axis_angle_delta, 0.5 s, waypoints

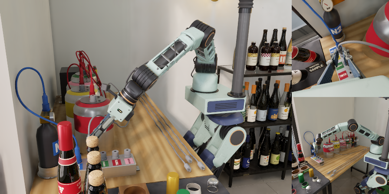R 644 426 132, 63 -13 -76, -20 -98 0, 16. Base. Camera 671 1325 551, -22 -93 -29, -97 23 0

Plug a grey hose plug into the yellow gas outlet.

position: -0.2 0.0 -2.4; rotation: -0.07 0.97 -0.25 0.1; gripper: 0.0
base: 0.0 0.0 0.0
